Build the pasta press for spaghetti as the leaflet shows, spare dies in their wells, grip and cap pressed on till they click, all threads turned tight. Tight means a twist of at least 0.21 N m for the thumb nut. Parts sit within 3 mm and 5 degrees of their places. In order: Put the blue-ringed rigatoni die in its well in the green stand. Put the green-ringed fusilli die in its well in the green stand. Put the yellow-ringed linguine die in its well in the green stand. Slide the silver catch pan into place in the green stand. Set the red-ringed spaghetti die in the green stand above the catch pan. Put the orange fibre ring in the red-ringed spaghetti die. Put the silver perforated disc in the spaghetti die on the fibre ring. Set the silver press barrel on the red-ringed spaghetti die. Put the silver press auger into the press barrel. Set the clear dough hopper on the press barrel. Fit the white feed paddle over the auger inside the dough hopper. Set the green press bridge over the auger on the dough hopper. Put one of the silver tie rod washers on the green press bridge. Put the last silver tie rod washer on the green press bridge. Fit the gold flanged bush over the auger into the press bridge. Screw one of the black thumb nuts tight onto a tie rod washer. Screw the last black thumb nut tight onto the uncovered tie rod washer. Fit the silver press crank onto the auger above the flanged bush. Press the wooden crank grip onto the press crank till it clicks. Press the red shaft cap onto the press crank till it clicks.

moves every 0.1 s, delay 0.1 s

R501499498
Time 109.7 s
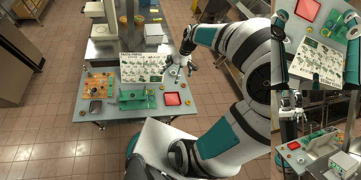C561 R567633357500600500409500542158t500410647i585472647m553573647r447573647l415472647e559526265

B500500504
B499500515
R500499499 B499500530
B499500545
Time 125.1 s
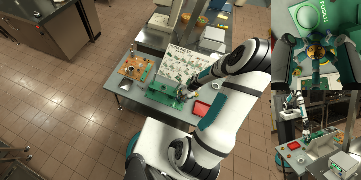C561 R603704341500600499511501599042t500470646i528491647m517523646r483524646l472491646e583550298

R501514499
R501510499
R500507499
hold
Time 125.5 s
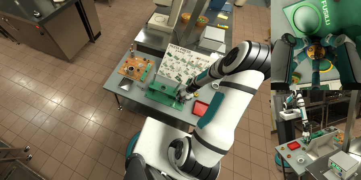C561 R603710341499600499511501599042t500470646i528491647m517523646r483524646l472491646e585555302

R500500499
Ri487503494r506490496l512502495
hold
hold
hold
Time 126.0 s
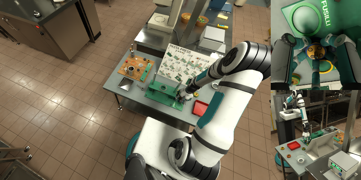C561 R603711341499600499511501599042t500470646i528491646m517523646r483523646l472491646e585556302

hold
R500499499
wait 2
Rt500507497i490502496m495492497r505493497l509502497
Rt500502499i497501499m498497499r502498499l503501499
Rt500499500i501500500m500501500r500501500l499500500
hold
Rt500499500m501501500r499501500
Ri501500500l499500500
Rt500497500i503499500m502502500r498502500l497499500
Rt500496500i505498500m504505500r497504500l495498500
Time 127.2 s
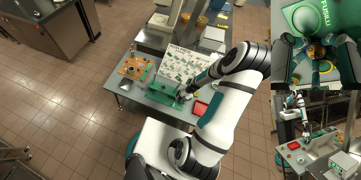C561 R603711341499600499511501599047t500468647i531490647m519525647r481525647l470490647e585556302

Ri504498500m503504500
Rl498499500
R500498499
R500490500
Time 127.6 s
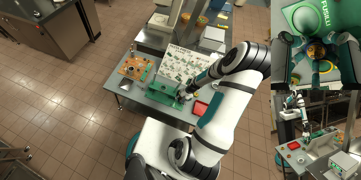C561 R603711341499600499511501599055t500464647i534489647m521529647r479529647l466489647e585556302

R500479500
R500468499
R500463499
R500468499
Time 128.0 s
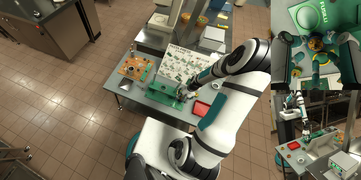C561 R603701341499600500511500599056t500464647i535489647m521529647r479529647l466489647e583550298

R501477499
R501488499
hold
R500499499
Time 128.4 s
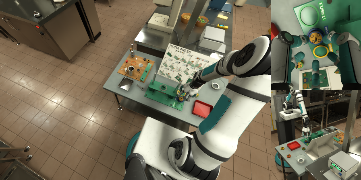C561 R603693341499600499511501599056t500464647i535489647m521529647r479529647l466489647e581544292

hold
B499500500
B491497500
B476492500
B462488500
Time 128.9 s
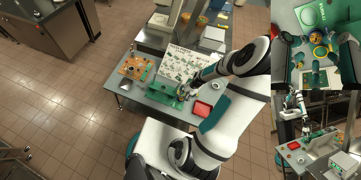C561 R603693341499600499511501599056t500464647i535489647m521529647r479529647l466489647e580544291

B455486500
B457486500
B467489499
B483495499
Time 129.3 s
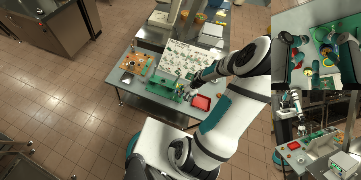C561 R603692342499600500511500599056t500464647i535489647m521529647r479529647l466489647e581544292

hold
hold
hold
hold
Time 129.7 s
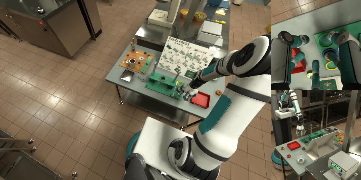C561 R603693341499600499511501599056t500464647i535489647m521529647r479529647l466489647e581544292

hold
R504492501t500498500i502500500m501501500r499502500l498499500
R510487507t500497500i503499500m501502500r498503500l497499500
R520489517500499500500
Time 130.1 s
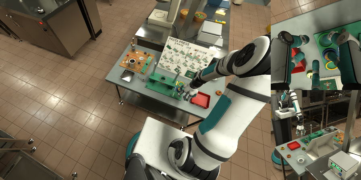C561 R603692342499600499511501599057t500464647i535489647m522529647r479529647l466489647e581544291

R528495524500498500500
R535501529500498500500
R537504532500497500500
R538507532
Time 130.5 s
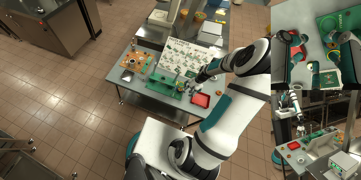C561 R617690353499600499508501600062t500461647i537488647m522531647r477532647l463488647e587551296

R538510532501498499500
R537513531501498499500
R536514530501498499500
R532516527501498499500
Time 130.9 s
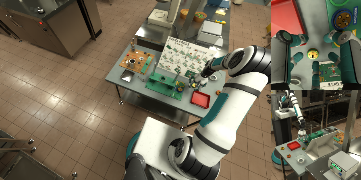C561 R633695367499600499505501600062t500461647i537488647m523531647r477532647l463488647e595565304

R526518523501498499500
R518517515
R510514508501499500500
R504507503
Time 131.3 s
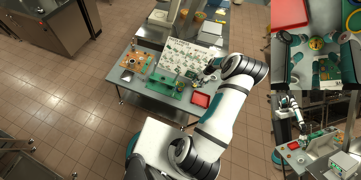C561 R642702375500600499503501600062t500461647i537488647m522531647r477532647l463488647e599575307

R501502500
hold
R500499499
R500501499
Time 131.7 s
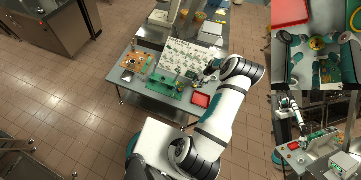C561 R643704376500600500502500600062t500461647i537488647m522531647r477532647l463488647e600578308

R500511500
R499520500
R499522500
R500516500
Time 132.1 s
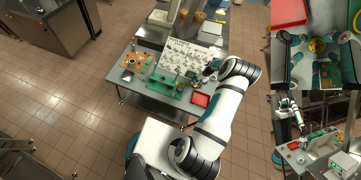C561 R643708376500600500502500600062t500461647i537488647m522531647r477532647l463488647e601581309

R500508499
R500502499
hold
hold
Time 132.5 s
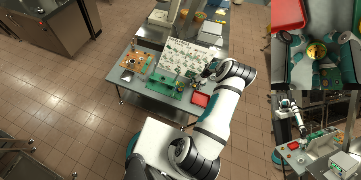C561 R643713376500600500502500600062t500461647i537488647m522531647r477532647l463488647e602585310

Rt500504500i496501500m498496500r502497500l504501500
Rt500505500i494502500m497495500r503496500l505502500
Rt500505500m497495500r503496500l505502500
Rt500505500i494502500m496495500r503496500l505502500
Rt500505500i494502500m496495500r503496500l505502500
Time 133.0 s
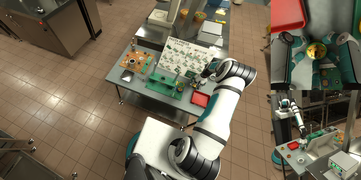C561 R643713376500600500502500600052t500466647i532489647m520527647r479528647l468490647e602585310

Rt500505500i494502500m496495500r503496500l505502500
Rt500505500i499501500m499499500r503496500l505502500
Rt500500499m500500499r503496500l501500500
Rt500503499i496502498m497496498r501498499l503501499
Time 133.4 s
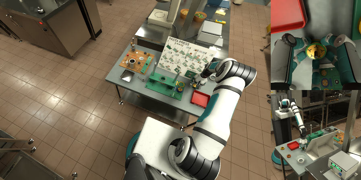C561 R643713376500600500502500600045t500470648i530490648m518525648r482525647l471491647e602585310

Rt500506497i490503496m494491496r504495497l507502497
Rt500510496i486504494m491488494r506492495l512504495
Rt500511496i484505494m491486494r508490495l514504494
R500494499i485505494
R500484499
R494475495500502500500
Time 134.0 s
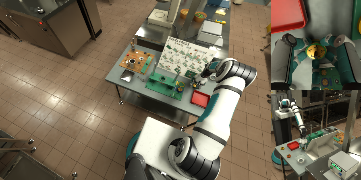C561 R643712376500600500502500600042t500471647i528491647m517524647r483524646l472491647e601584310

R483471488500504500500
R471472481500506500500
R463477476500508500500
R458483473500510500500
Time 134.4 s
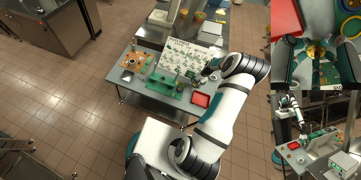C561 R632700370500600500511500599042t500471647i528491647m517524647r483524646l472491647e595567305

R456488473500510500500
R456491472499510501500
R456495471499510501500
R458499473500510501500
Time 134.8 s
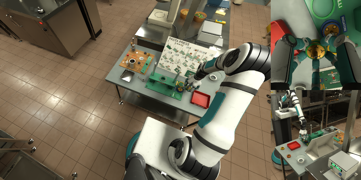C561 R616697360500600500524500597042t500471647i528491647m517524647r483524646l472491647e588557302

R462503475500509501500
R471506481500507500500
R482508488500504500500
R491508493
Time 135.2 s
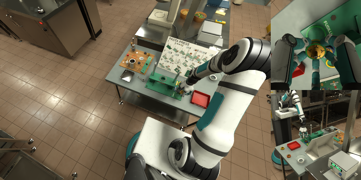C561 R600699351501600500536499593042t500471647i528491647m517524647r483524646l472491647e580551300

R496505496
R499500498500500501500
hold
R500498499
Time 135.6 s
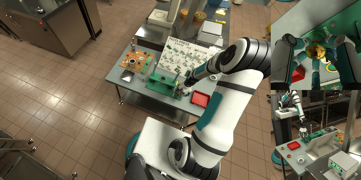C561 R599701350500600500536500593042t500471647i528491647m517524647r483524646l472491647e580551300

hold
hold
R501508499
R501517499501500501500
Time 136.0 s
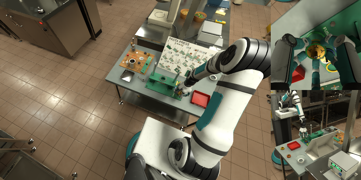C561 R599701350500600500536500593042t500471647i528491647m517524647r483524646l472491647e580551300

R501518499
R500513498m493486494l513504494
R500509498
R500507499
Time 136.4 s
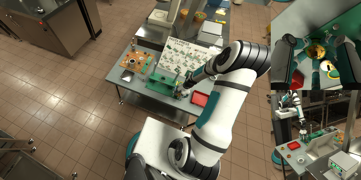C561 R599709350499600501536500593042t500471647i528491647m517524647r483524646l472491647e582556304

hold
R500500499
hold
hold
R501499499t500507497i489504496m494490495r505492496l510503496
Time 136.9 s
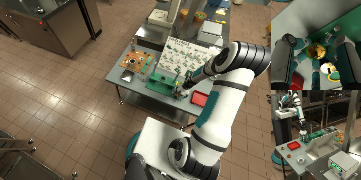C561 R599711350499600501536500593043t500470647i529490648m518524648r483524647l472491647e582558305

Rt500502499i496501499m498496499r502497499l503501499
Rt500499500i501500500m500501500r500501500l499500500
hold
Rt500499500m500501500r499501500l499500500
Ri500500499m501500500
Rt500497500i502499500m502502500r498502500l497499500
Rt500495500i506498499m504505499r497504500l494498500
Rm503504499
Ri503499500l497499500
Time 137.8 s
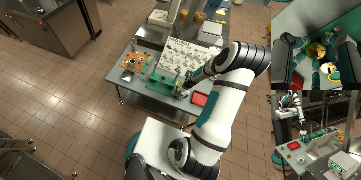C561 R599711350499600501536500593051t500466647i532489647m520527648r481527647l469490647e582558305

hold
Ri499501500
R500497499m499499500
R501490498
R504481497
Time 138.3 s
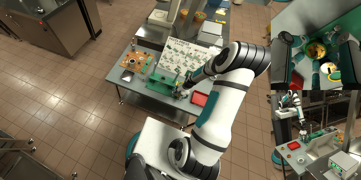C561 R599710350499600501536500593056t500464647i534489647m521529647r479529647l466489647e582557304

R515476492500498500500
R527476486500496500500
R538480482500495500500
R543485480500495500500
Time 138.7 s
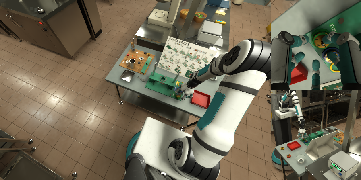C561 R605702347499600501533499594056t500464647i534489647m521529647r479529647l466489647e584551299

R545489479500494499500
R546491479499494499500
R546493478499494499500
R546494478500494499500
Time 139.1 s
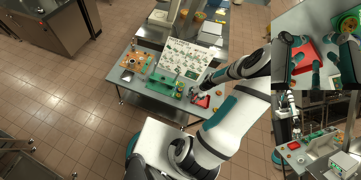C561 R626696337499600501524500597056t500464647i534489647m521529647r479529647l466489647e594549290

R546496478500494500500
R547498479500494500500
R546500479499494499500
R546502478499494499500
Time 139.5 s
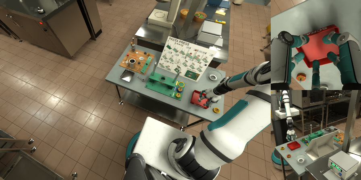C561 R643695329499600501516499599056t500464647i534489647m521529647r479529647l466489647e601551285

R546504478500494499500
R545506479500494499500
R539509482500495499500
R531513485500496499500
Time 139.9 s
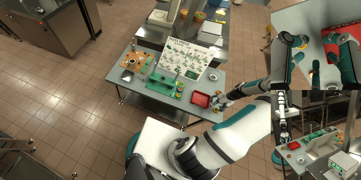C561 R665698319499600500506500600056t500464647i534489647m521529647r479529647l466489647e614558280

R520514490500497499500
R511513494
R504508497
hold
